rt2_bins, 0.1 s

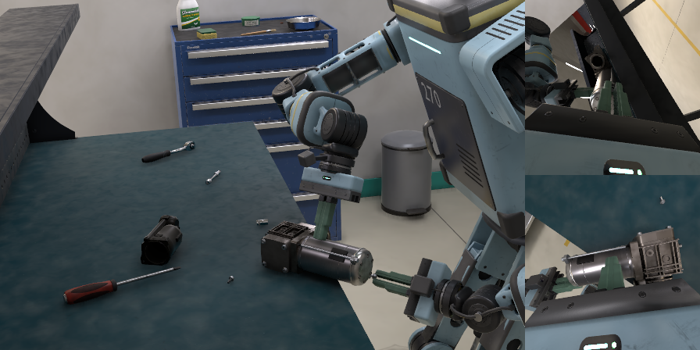R 372 83 85, 32 31 -90, 72 -69 2, 0. L 267 135 0, 71 -70 1, 49 49 -72, 7. Base. Camera 655 1385 697, -13 -93 -34, -99 15 -5

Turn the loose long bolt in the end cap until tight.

0 128 128 128 128 128 128 255 128 128 128 111 145 127 205 128 128 128
